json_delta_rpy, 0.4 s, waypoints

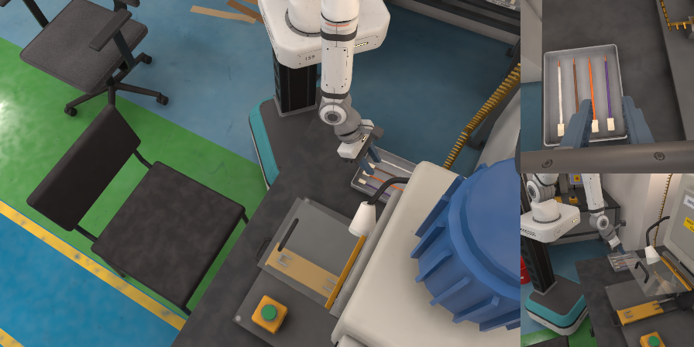R 540 20 135, 41 39 -82, 69 -73 -1, 32. Camera 1015 -321 1219, -44 4 -90, 25 97 -8

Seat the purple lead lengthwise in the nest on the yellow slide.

{"arm": {"position": {"x": 6.7, "y": 8.0, "z": -113.2}, "rotation": {"roll": 0.0, "pitch": 0.1, "yaw": 0.5}, "grip": 0.14}}
